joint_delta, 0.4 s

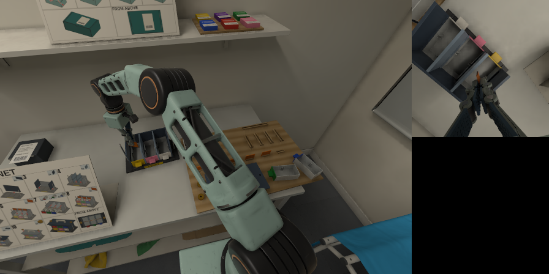R joints -21 60 21 58 -20 66 154, 588 338 138, 0 0 -100, -92 40 0, 2. Torso joints 424. Base. Head -12 47. Camera -2 118 740, 66 -14 -73, -21 -98 0

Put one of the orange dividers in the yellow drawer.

R502522495513498462487499 B500500500
